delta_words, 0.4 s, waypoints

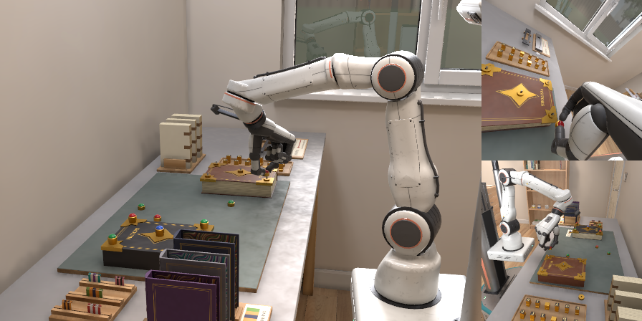R 83 529 1558, 2 100 1, 68 -2 73, 6, tips 24 44 155, 26 78 158, 10 64 89, -14 61 80, -32 59 72. Base. Camera 1423, 0 30 95, 100 -1 0

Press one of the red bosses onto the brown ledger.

R right 5 down 9 away 39 tipaway 1 cw 5 close 6t501517492i503484490m500500500r500500500l501500500 B500500500
